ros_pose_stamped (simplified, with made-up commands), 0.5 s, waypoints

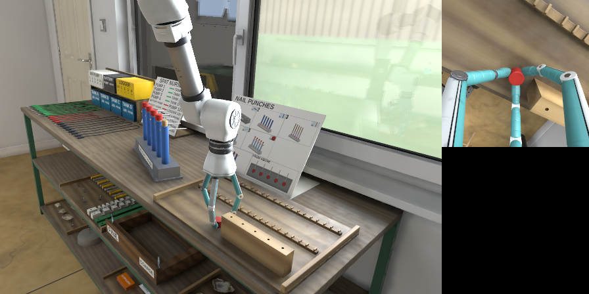R -62 -766 27, 0 0 -100, -89 -46 0, 20, tips 0 -15 198, 15 9 199, -14 9 199. Base. Camera -775 -554 509, 90 -27 -34, -27 -96 4
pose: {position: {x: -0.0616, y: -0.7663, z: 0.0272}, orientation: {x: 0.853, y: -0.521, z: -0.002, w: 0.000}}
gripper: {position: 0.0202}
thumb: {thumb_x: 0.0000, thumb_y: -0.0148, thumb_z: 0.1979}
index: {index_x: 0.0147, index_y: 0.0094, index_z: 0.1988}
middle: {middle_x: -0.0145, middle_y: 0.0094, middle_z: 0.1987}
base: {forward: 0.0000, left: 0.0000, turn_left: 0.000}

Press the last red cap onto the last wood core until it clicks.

pose: {position: {x: 0.0122, y: -0.7459, z: 0.0995}, orientation: {x: 0.853, y: -0.521, z: 0.002, w: 0.000}}
gripper: {position: 0.0052}
thumb: {thumb_x: 0.0000, thumb_y: 0.0010, thumb_z: 0.1930}
index: {index_x: -0.0083, index_y: -0.0047, index_z: 0.1889}
middle: {middle_x: 0.0085, middle_y: -0.0047, middle_z: 0.1887}
base: {forward: 0.0001, left: -0.0001, turn_left: 0.000}
